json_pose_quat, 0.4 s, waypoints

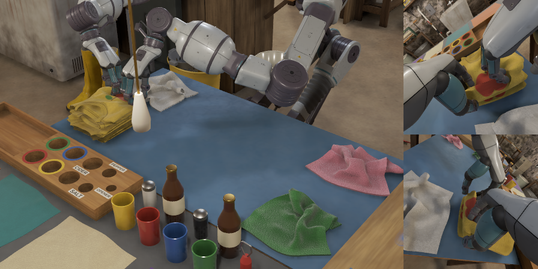R 865 -41 872, -1 2 -100, 7 100 2, 46, tips 21 26 153, 30 91 155, 6 94 155. L 840 84 877, 0 0 -100, -96 -28 0, 37, tips 21 -30 153, 30 -87 155, 6 -88 154. Base. Camera 1669 1528 1805, -50 -67 -55, -79 62 -3
{"right": {"position": [0.865, -0.041, 0.872], "rotation": [0.003, -0.034, -0.999, -0.010], "gripper": 0.046, "thumb": [0.021, 0.026, 0.153], "index": [0.030, 0.091, 0.155], "middle": [0.006, 0.094, 0.155]}, "left": {"position": [0.840, 0.084, 0.877], "rotation": [0.002, -0.802, 0.598, 0.000], "gripper": 0.037, "thumb": [0.021, -0.030, 0.153], "index": [0.030, -0.087, 0.155], "middle": [0.006, -0.088, 0.154]}, "base": [0.000, 0.000, 0.000]}

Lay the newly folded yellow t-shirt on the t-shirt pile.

{"right": {"position": [0.865, -0.041, 0.896], "gripper": 0.044, "index": [0.030, 0.090, 0.155], "middle": [0.006, 0.091, 0.155]}, "left": {"position": [0.840, 0.084, 0.900], "gripper": 0.039, "thumb": [0.021, -0.028, 0.153], "index": [0.030, -0.088, 0.155]}}
